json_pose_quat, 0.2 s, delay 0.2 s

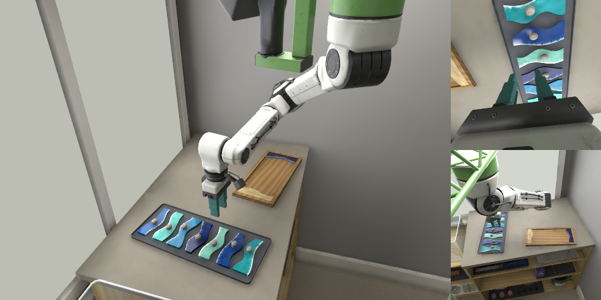R 646 127 120, 0 -1 -100, -13 99 -1, 37. Base. Camera 145 760 802, 51 -70 -50, -82 -57 -4
{"arm": {"position": [0.646, 0.127, 0.120], "rotation": [0.000, 0.064, -0.998, 0.004], "gripper": 0.037}, "base": [0.000, 0.000, 0.000]}

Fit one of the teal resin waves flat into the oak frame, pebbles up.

{"arm": {"position": [0.624, 0.176, 0.091], "rotation": [0.000, 0.068, -0.998, 0.000]}}
